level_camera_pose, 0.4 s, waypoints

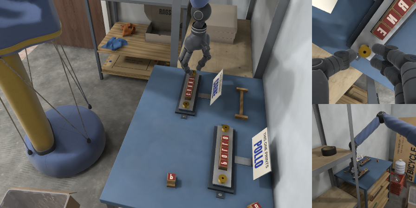R 166 696 941, -1 100 0, -94 -1 -34, 26, tips 0 -25 176, 15 24 178, -15 24 178. Base. Camera 761, -1 70 71, 100 1 0
R541674485499600500406499466026t500500500i500500500m500500500 B500500500

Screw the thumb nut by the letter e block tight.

R541674485500600500457500410026t500499500
